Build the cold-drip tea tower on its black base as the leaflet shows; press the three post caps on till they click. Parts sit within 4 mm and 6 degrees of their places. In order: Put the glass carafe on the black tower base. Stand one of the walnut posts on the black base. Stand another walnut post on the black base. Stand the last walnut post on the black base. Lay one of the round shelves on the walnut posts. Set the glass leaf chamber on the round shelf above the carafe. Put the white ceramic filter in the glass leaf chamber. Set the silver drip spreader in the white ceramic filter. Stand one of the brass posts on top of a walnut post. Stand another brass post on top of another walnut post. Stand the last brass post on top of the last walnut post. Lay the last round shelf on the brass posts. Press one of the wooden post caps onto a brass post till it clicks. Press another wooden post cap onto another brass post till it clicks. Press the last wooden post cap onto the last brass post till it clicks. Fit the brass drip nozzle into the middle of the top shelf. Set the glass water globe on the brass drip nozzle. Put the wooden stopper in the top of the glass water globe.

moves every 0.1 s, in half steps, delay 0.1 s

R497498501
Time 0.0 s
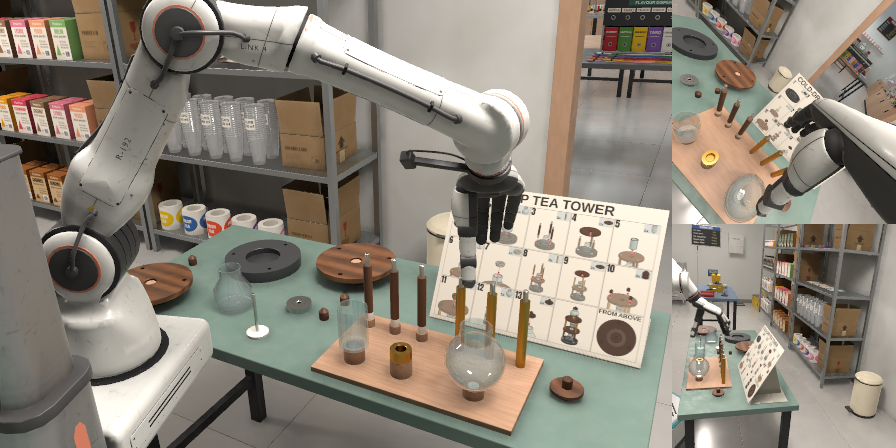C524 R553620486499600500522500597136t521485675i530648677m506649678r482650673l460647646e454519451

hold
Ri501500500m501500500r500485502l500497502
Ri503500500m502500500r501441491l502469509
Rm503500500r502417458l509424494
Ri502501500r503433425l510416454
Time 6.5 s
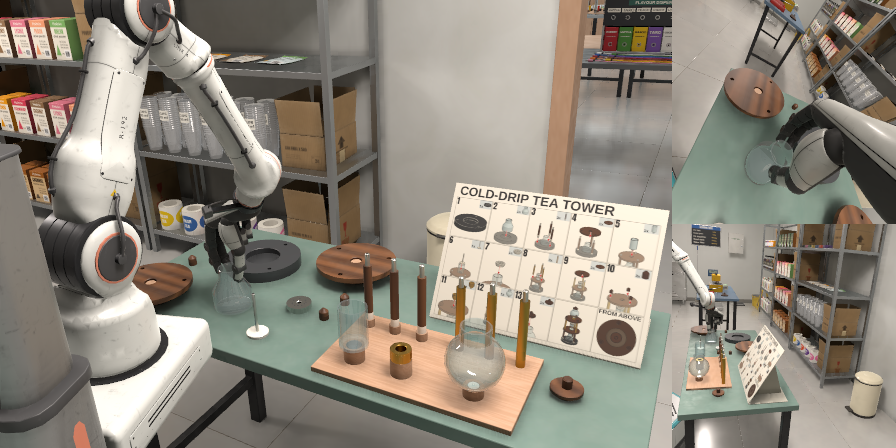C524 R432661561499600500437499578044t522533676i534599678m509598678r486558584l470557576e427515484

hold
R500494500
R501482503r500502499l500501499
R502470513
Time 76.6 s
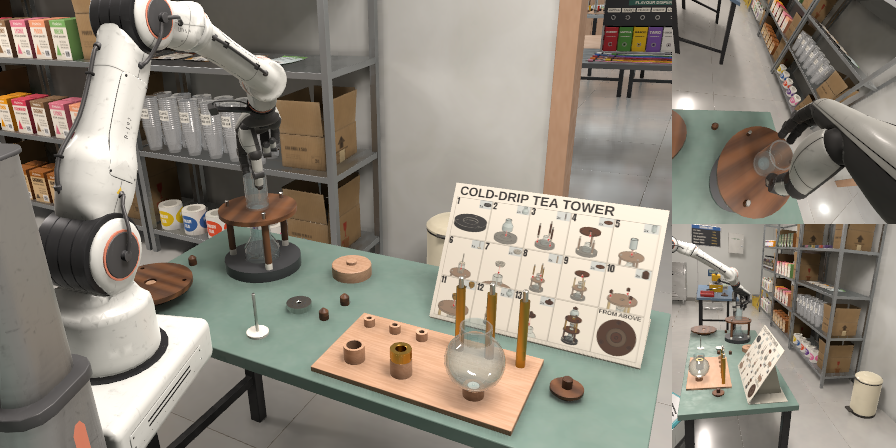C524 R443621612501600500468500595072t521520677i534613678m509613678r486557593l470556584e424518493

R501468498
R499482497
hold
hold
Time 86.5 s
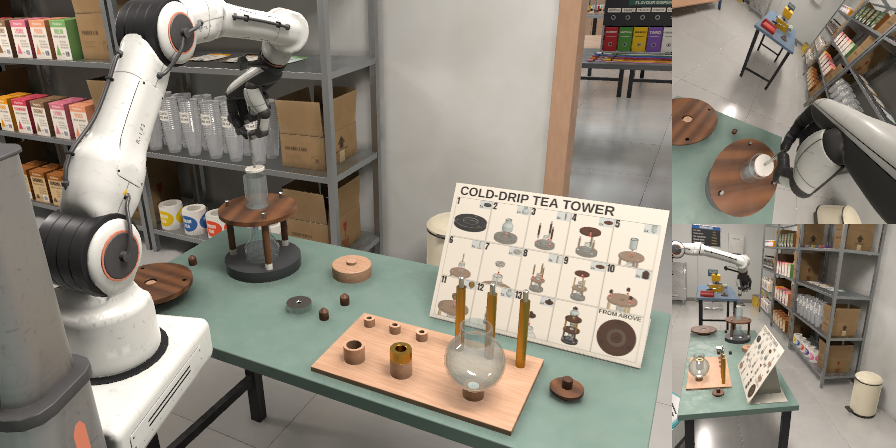C524 R443600614500600499427500568000t524553654i526576657m509563591r485560581l469559574e430525501

hold
R502500497501500503500
R505502496501500505500
R505502496503500506500
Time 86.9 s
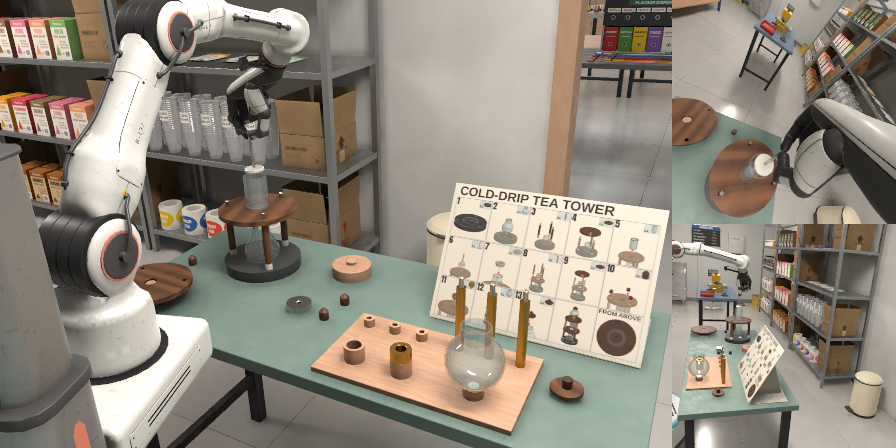C524 R443600614499600500427499568000t524553654i526576657m509563591r485560581l469559574e430525501

R503504495503500506500
R502508497
R501514498499500502500
R499518497
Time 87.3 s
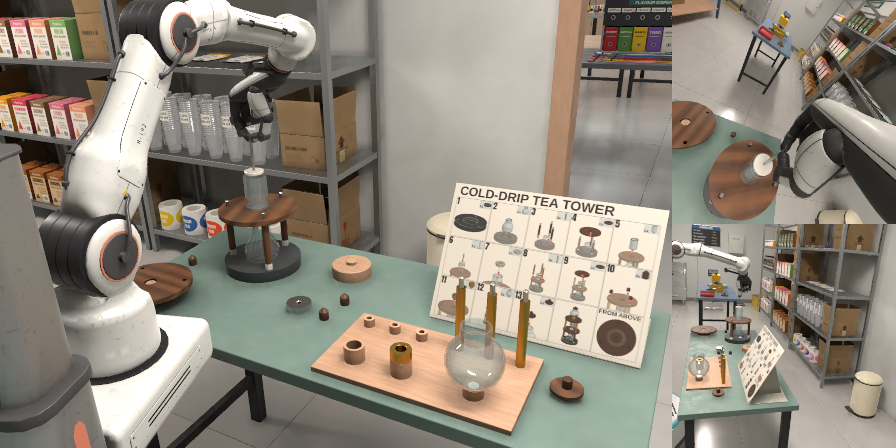C524 R444602614495600502427495568000t524553654i526576657m509563591r485560581l469559574e431525501

R499522497t502503499
R499530497
R499540497
R499546497
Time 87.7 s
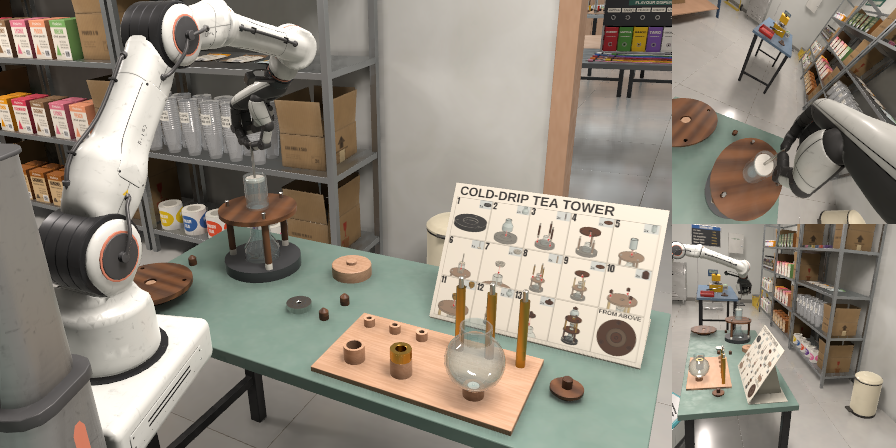C524 R443608613495600501427495568000t525553654i526576657m509563591r485560581l469559574e431526502

R500544500
R501542498
R499540497
R499530497
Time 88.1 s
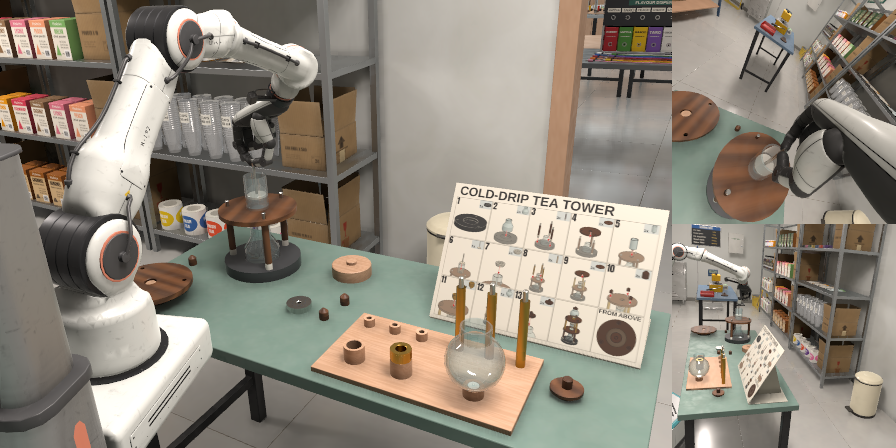C524 R444618614495600501427496568000t526553654i526576657m509563591r485560581l469559574e432528504

R499522497
R501510498
hold
hold
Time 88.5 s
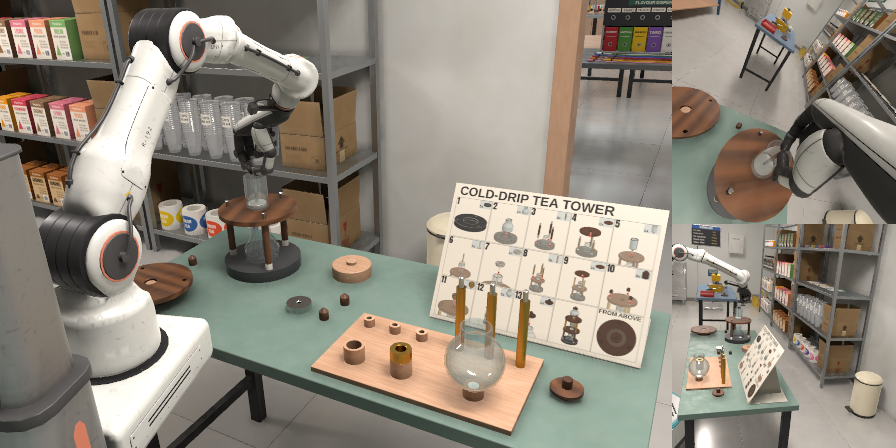C524 R444623613495600501427495568000t526553654i526576657m509563591r485560581l469559574e433529505

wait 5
Rt500502499i500498499
Rt500500499i500499500
Rt500499500i500501500
R499498497t500498500i500502500
Rt501498500i500503499
Rt500497500i499503500
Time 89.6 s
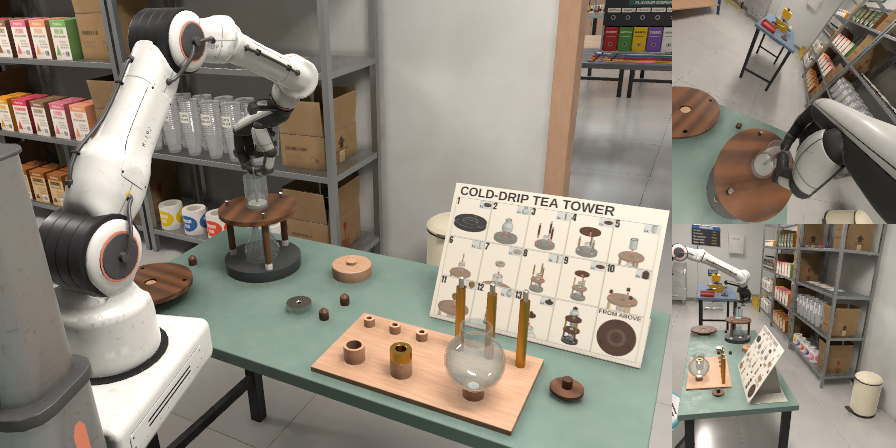C524 R443623613495600501427495568000t525551654i526578657m509563591r485560581l469559574e433529505

Rt500494500i499509500m500498504r500498503l500499502
Rt499496500m500499508r500498506
Rt499498500m500500509r500499505l501496505
Rm500500508r500500503l502497505
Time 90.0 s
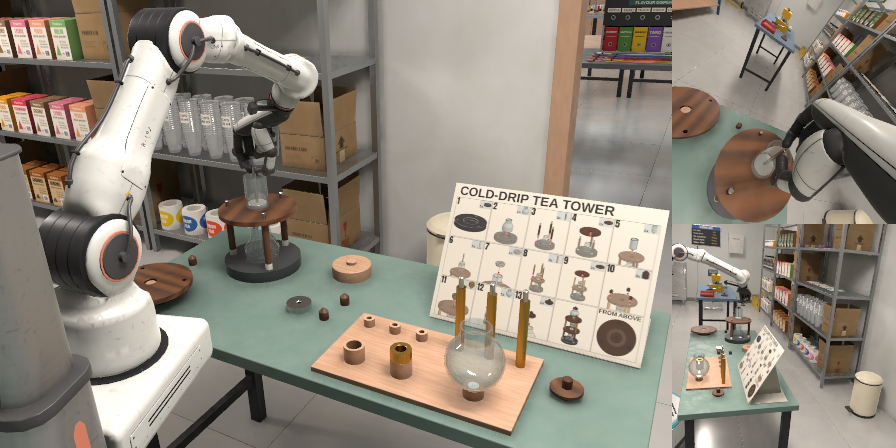C524 R443623613495600501427495568007t525546654i525586657m509561596r486558585l469558576e433529505

R499490497m500500503r500500503l501498504
R499476497m500500503r500500503
R499466497m500500503r500500503l500500503
R501466498r500500503
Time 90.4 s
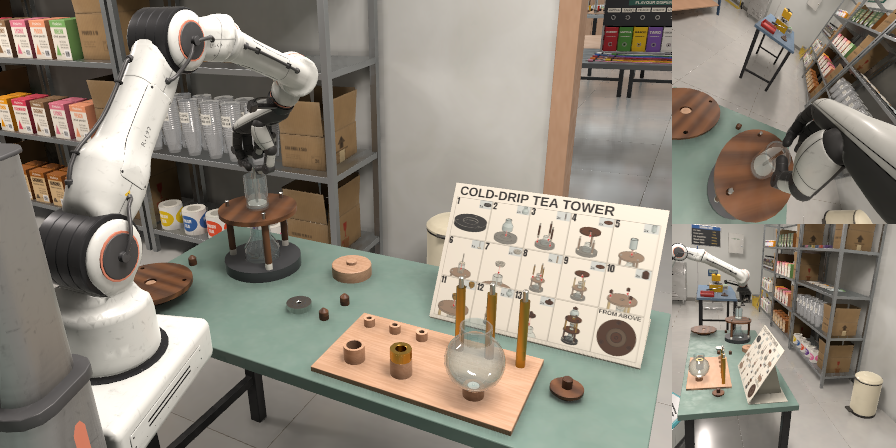C524 R443620613495600501427495569008t525546654i525588657m509562603r486558589l470554581e432528504

R500474500r500500503
Rr500499502l501501502
Rr500499502
hold
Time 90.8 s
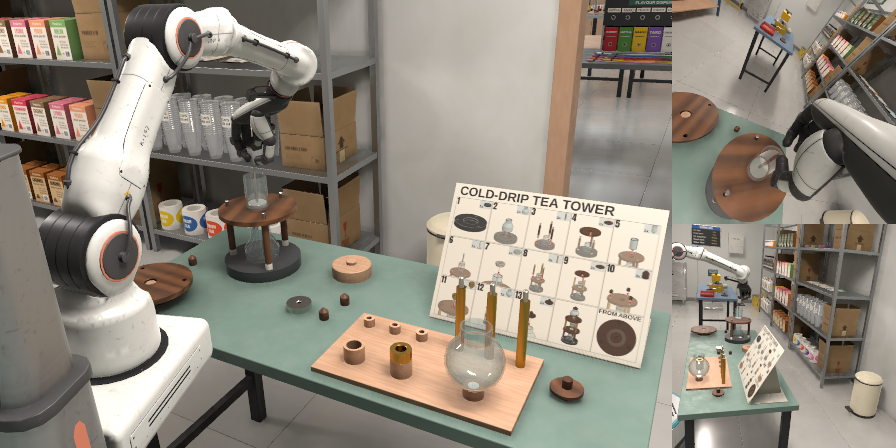C524 R443616613495600501427495568008t525546654i525588657m509561605r486558593l470555584e432527503

hold
Rt500499502i499502503m499500501
Rt500491511i498514514m499502513
Rt499470521i500534521m497520548
Rt500453519i505549515m499560566
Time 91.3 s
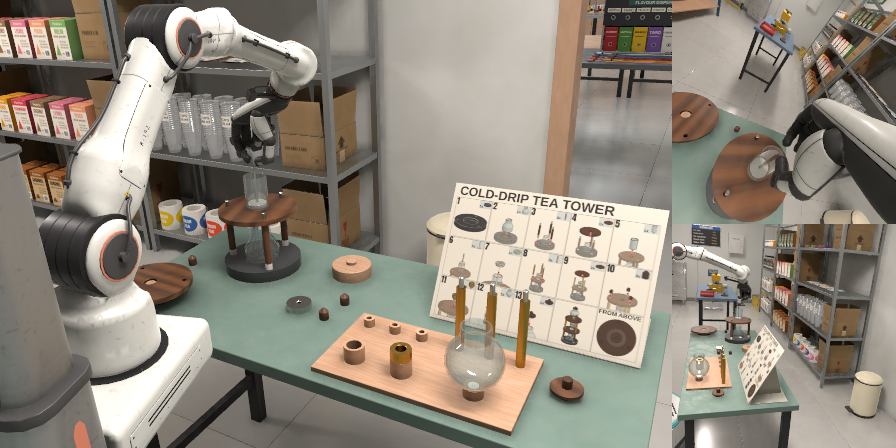C524 R443616613495600501427495568013t525543659i524593663m509561609r486557594l470555585e432527503

Rt498456508i507537505m498578551
Rt497470499i508518500m503555520
Ri505509499m502529502
Rm502513500
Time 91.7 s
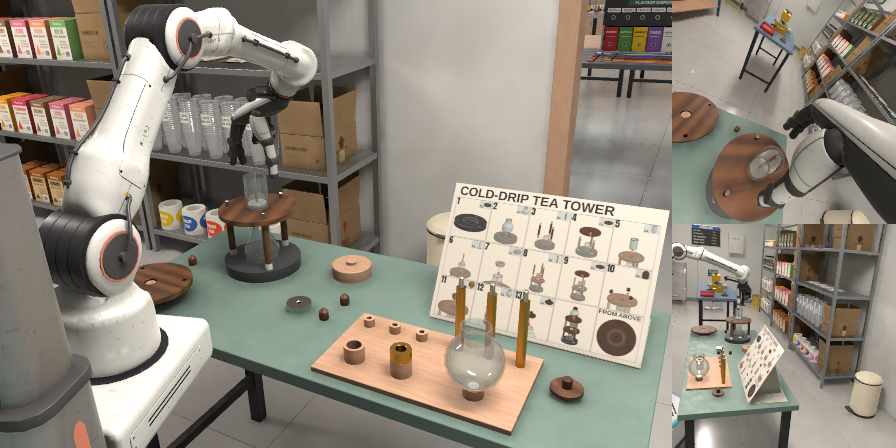C524 R443616613495600501427495568128t522490677i531643678m507636678r486557594l470555585e432527503

Ri501503499
hold
hold
R499488481500504500500t500509501i500495500m500495499
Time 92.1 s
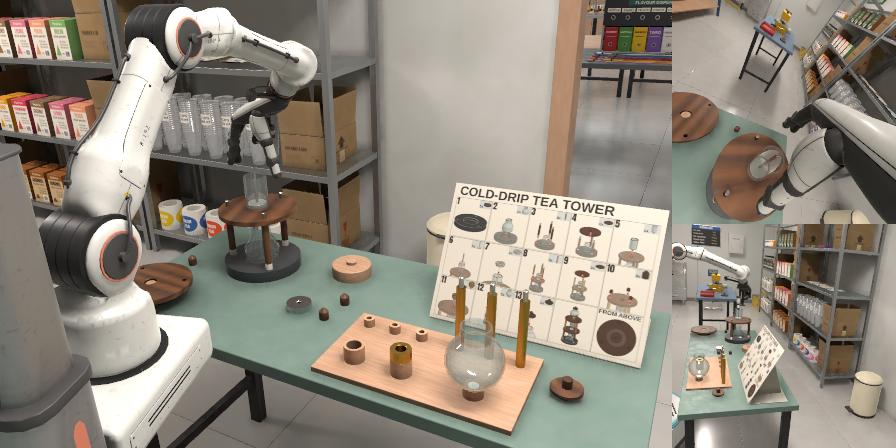C524 R443616613495600501427495568136t521485675i533647678m509649678r486557594l470555585e432527503

R499478462500508500500t500515502i500488501m500489500
R500468436501514498500t500514501i500490500m500488500
R503470414499520497500t500511500i500495498m500488500
R511484398497524498500t500509500i500494499m500488500
